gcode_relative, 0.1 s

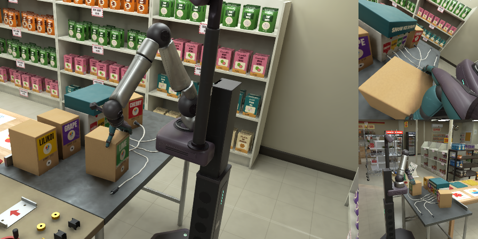R 317 226 188, 21 2 -98, 12 -99 1, 96, tips 14 -14 121, 22 120 114, 4 120 117, -13 121 113, -28 112 97. Base. Camera -470 1264 885, 38 -83 -41, -89 -45 9

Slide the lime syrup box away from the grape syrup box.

G91 G1 X-2.9 Y-4.2 Z-0.4 A-0.2 B0.0 C-0.4 S96.0
